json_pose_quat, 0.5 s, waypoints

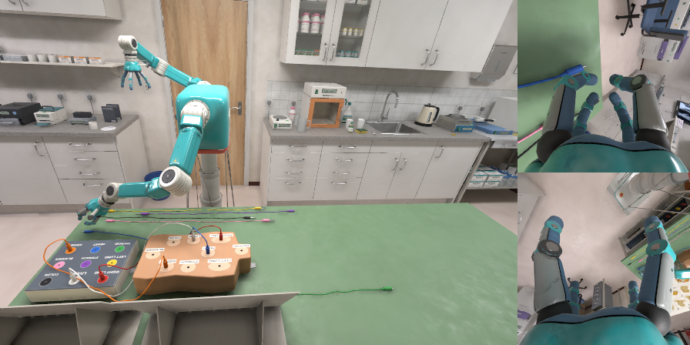R 398 -125 1396, -1 0 -100, 0 100 0, 126, tips 0 -73 123, 72 0 123, 0 72 123, -72 0 123. L 494 455 925, 76 0 -64, 47 69 55, 28, tips 0 20 123, 21 0 123, 0 -21 123, -21 0 123. Base. Camera -155 1350 1625, -10 -88 -47, -99 9 5
{"right": {"position": [0.398, -0.125, 1.396], "rotation": [0.003, 0.002, -1.000, 0.000], "gripper": 0.126, "thumb": [0.000, -0.073, 0.123], "index": [0.072, 0.000, 0.123], "middle": [0.000, 0.072, 0.123], "ring": [-0.072, 0.000, 0.123]}, "left": {"position": [0.494, 0.455, 0.925], "rotation": [0.388, 0.356, 0.834, 0.164], "gripper": 0.028, "thumb": [0.000, 0.020, 0.123], "index": [0.021, 0.000, 0.123], "middle": [0.000, -0.021, 0.123], "ring": [-0.021, 0.000, 0.123]}, "base": [0.000, 0.000, 0.000]}

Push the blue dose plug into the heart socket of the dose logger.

{"right": {"rotation": [0.003, 0.001, -1.000, 0.000]}, "left": {"position": [0.494, 0.465, 0.872], "rotation": [0.388, 0.353, 0.835, 0.166], "thumb": [0.000, 0.021, 0.124], "index": [0.020, 0.000, 0.123], "ring": [-0.020, 0.000, 0.124]}}
